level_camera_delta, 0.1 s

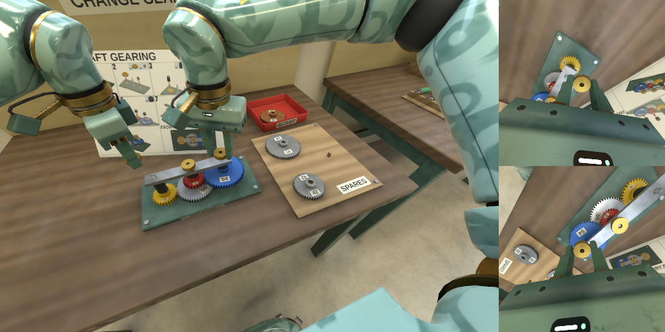R -64 271 279, 0 100 -2, -98 0 19, 30. L -252 274 265, 0 100 0, -65 0 76, 31. Base. Camera 413, 0 75 66, 100 0 0

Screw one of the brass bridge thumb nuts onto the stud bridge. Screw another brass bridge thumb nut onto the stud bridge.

R496502532501500500495 L531501494500500499495
